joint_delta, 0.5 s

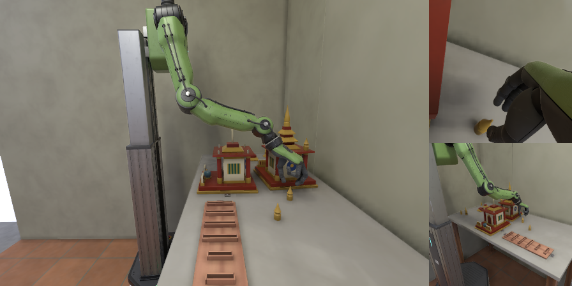R joints 7 21 65 -41 35, 491 -382 76, 0 -1 -100, 85 -52 0, 31, tips 15 24 124, 24 70 125, 6 70 125, -10 40 65. Torso joints 927. Base. Camera 160 -1025 354, 8 98 -19, 100 -9 -3

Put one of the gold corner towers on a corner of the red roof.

R504497481516494504t499498500i500502500m500502500r500500501 B500500500
